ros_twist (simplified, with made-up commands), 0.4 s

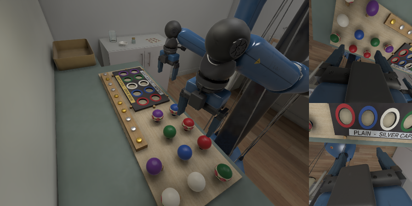R 299 -406 122, 0 0 -100, 0 -100 0, 94. L 546 -68 210, 0 0 -100, 0 -100 0, 94. Base. Camera 833 38 511, -54 -52 -66, -74 67 7

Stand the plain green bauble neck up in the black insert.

right_twist: {linear: {x: 0.000, y: 0.000, z: 0.000}, angular: {x: 0.00, y: 0.00, z: 0.00}}
right_gripper: {position: 0.094}
left_twist: {linear: {x: 0.000, y: 0.000, z: 0.000}, angular: {x: 0.00, y: 0.00, z: 0.00}}
left_gripper: {position: 0.094}
cmd_vel: {linear: {x: -0.009, y: -0.174}, angular: {z: -0.014}}
